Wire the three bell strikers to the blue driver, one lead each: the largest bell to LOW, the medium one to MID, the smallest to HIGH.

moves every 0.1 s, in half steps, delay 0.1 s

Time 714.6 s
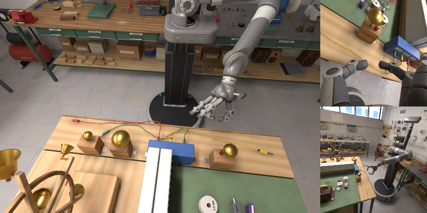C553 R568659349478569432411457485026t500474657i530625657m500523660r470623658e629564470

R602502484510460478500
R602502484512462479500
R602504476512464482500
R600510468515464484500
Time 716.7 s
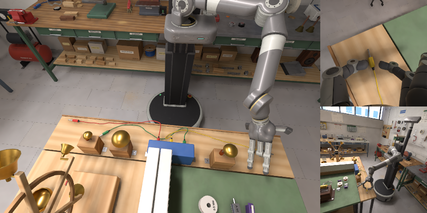C553 R623683322538584461439492421026t500474657i530624657m500523660r470623659e617574432

R500526500
R499516502
hold
hold
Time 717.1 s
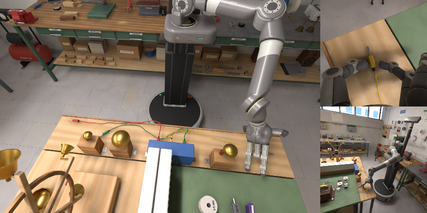C553 R623688322538584461440491421026t500474657i530624657m500523660r470623659e616578431

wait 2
Rt500504500m500496500r500502498
Rt500505500
R500498500m500495500
Rt500504500m500495500
Rm500496500
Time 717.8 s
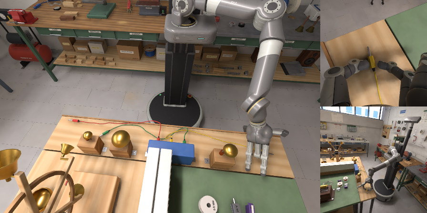C553 R624688322538584461440491421017t500478657i530624657m500519660r470622660e616578431

Rt500503500m500495500
Rt500504500m500495500
Rt500504500m500495500
Rt500501500m500495500
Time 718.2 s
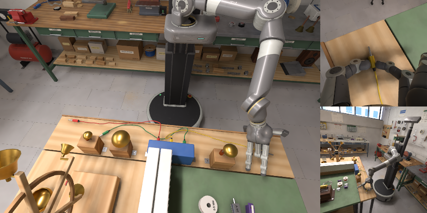C553 R624688322538584461440491421010t500481658i530624657m500514660r470622660e616578431

Rt500501499m500497499
Rt500506496i500496503m500490494r500499500
Rt500510494i500493506m500485490r500496503
Rt500512493i500493506m500483488r500493506
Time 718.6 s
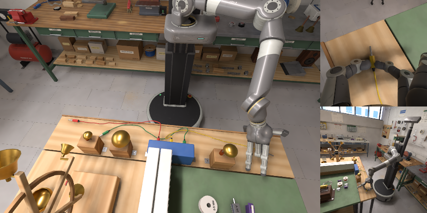C553 R624687322538584461440491421007t500482658i530622659m500512660r470619662e616578431

Rt500513493i500492506m500482489r500494505
Ri500492506r500494504
Ri500492506r500493505
Ri500492505m500481489
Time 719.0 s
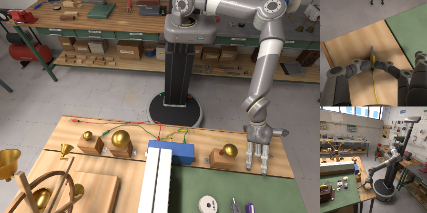C553 R623687322538584461440490421006t500482658i530613667m500512660r470613667e617578431

R502502501501500498500i500492505
hold
Ri500493504m500481488
hold
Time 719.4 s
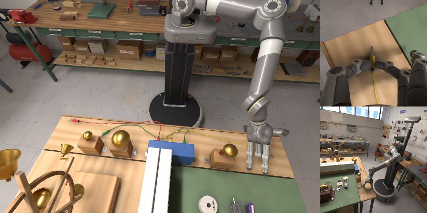C553 R623687322537584460440489421006t500482658i530604672m500512660r470611668e617578431

hold
R498480503
R496456509501504498500
R482438527497518501500i500498501r500499500e525454550
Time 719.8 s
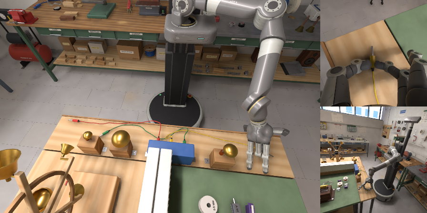C553 R623684322538584460439490421006t500482658i530600675m500512660r470608671e617574433

R469436547493532503500e539452583
R458448556492540504500e537458592
R446464553493544507500e533472591
R437478540492546509500e524484573
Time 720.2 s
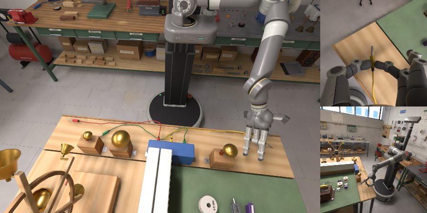C553 R615672332524582448422485439006t500482658i530598675m500512660r470602674e625565452

R435488529493546510500e516486556
R434494521495544511500e507484533
R431498514495544511500e498476511
R441500509497538512500e492470494
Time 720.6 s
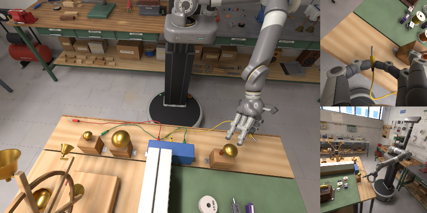C553 R603669337503581441409478465006t500482658i530598675m500512660r470602674e627563459

R452500507498530511500e483458479
R459500504499524509500e484464477
R456502505500526507500e503510499
R447506508500530507500e522564522
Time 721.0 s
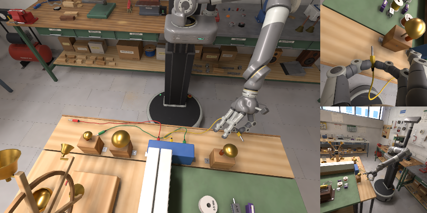C553 R590669339481579442405470490006t500482658i530598675m500512660r470602674e625557457

R440510511501532510500
R437512501501532510500
R436518489501530510500
R451516477501520506500
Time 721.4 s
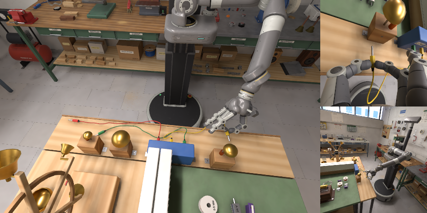C553 R578671341465578447407465510006t500482658i530598675m500512660r470602674e629572460

R475508469
R492502476
hold
hold
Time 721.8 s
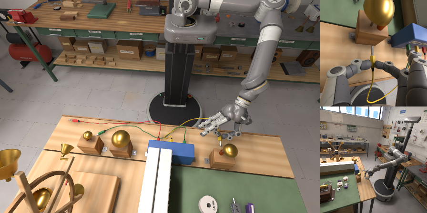C553 R571674335459577451409463518006t500482658i530598675m500512660r470602674e627580455

hold
hold
R499500497
R500500493500502500500
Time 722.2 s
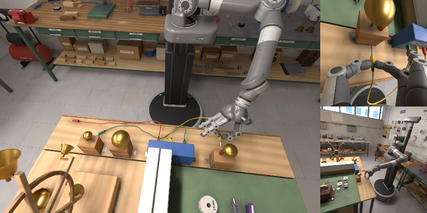C553 R571674335459577451409463518006t500482658i530598675m500512660r470602674e628580455

R499500490
R499500490
R499500490502500501500
R498500492
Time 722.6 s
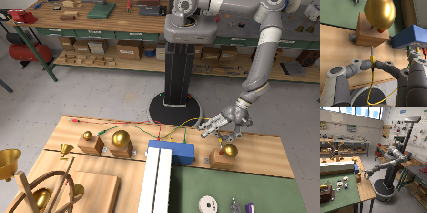C553 R571674333458577452409463519006t500482658i530598675m500512660r470602674e627581453

R498500492
R499500490
R499498490
R498498489
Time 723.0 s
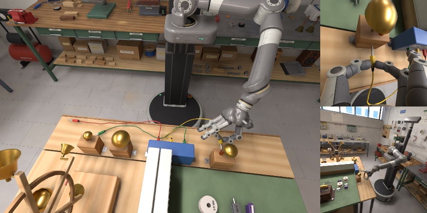C553 R571674331458577452409462519006t500482658i530598675m500512660r470602674e626582451

R498500489
R498500489
R499500490
R499500490
